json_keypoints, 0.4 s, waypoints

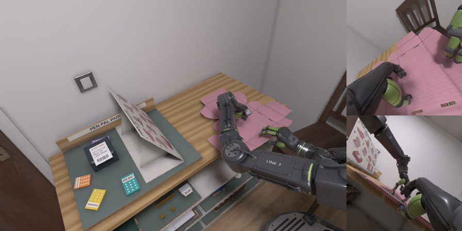R 415 35 27, 83 20 -51, 49 15 86, 27, tips 15 28 123, 24 70 125, 6 70 125, -10 40 66, -21 39 59. L 570 41 17, 1 0 -100, -17 99 0, 56, tips 12 -13 124, 23 -84 125, 6 -85 125, -10 -41 65, -21 -39 58. Base. Camera 29 669 785, 68 -32 -66, -51 -85 -12
{"right": {"points": [314.4, 10.8, 88.3, 403.0, 31.2, 6.5, 426.1, 38.4, 46.7], "thumb": [15.0, 28.2, 123.5], "index": [23.8, 70.1, 125.4], "middle": [6.2, 70.1, 125.2], "ring": [-9.9, 39.9, 66.5], "little": [-21.0, 38.8, 59.5]}, "left": {"points": [569.2, 41.6, 137.3, 563.6, 78.8, 17.1, 576.2, 3.8, 17.4], "thumb": [12.4, -13.5, 123.9], "index": [22.5, -84.0, 125.4], "middle": [6.1, -85.0, 125.0], "ring": [-10.0, -40.7, 64.7], "little": [-21.5, -39.5, 58.2]}, "base": [0.0, 0.0, 0.000]}

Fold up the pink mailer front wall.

{"right": {"points": [313.3, -12.4, 65.3, 400.6, 7.7, -18.4, 425.5, 15.4, 24.5], "thumb": [15.0, 24.4, 124.5], "index": [23.5, 70.1, 125.4], "ring": [-10.0, 39.9, 66.8], "little": [-21.4, 38.8, 59.5]}, "left": {"points": [560.5, 48.5, 150.4, 554.6, 89.6, 30.5, 566.2, 8.1, 30.2], "thumb": [15.2, -7.6, 124.2], "index": [23.2, -84.8, 125.7], "middle": [6.1, -84.5, 125.7], "ring": [-10.0, -39.7, 65.8], "little": [-21.3, -39.5, 58.7]}, "base": [0.2, 0.1, 0.000]}
